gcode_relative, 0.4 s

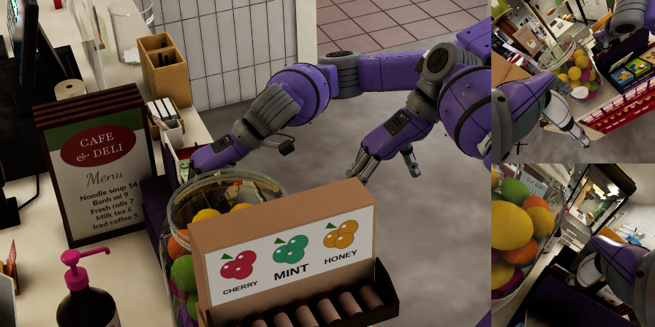R 676 -189 198, 28 0 -96, 96 0 28, 5, tips 15 33 124, 16 62 126, 7 44 74, -10 40 66. L 415 14 308, 0 0 -100, -100 0 0, 96, tips 15 12 123, 21 -106 124, 4 -106 125, -13 -107 122. Camera 918 932 1123, -22 -77 -59, -94 33 -7

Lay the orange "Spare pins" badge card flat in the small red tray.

T1 G91 G1 X0.1 Y0.0 Z-2.4 A0.0 B0.1 C0.0 S5.9
